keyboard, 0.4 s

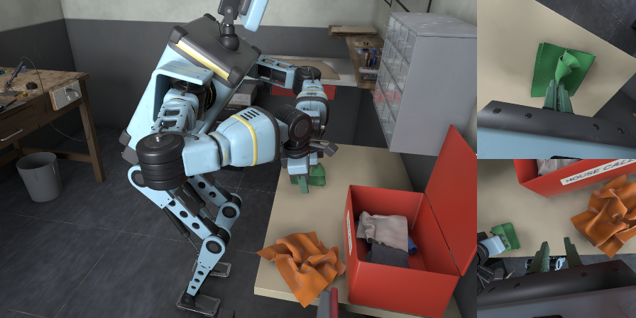R 180 520 793, 26 94 19, -16 24 -96, 30. L 250 628 1050, 16 93 34, 7 -36 93, 3. Base. Camera 672, 0 49 87, 100 0 0

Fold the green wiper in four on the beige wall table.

L> a1 f10 s6 i1 x3
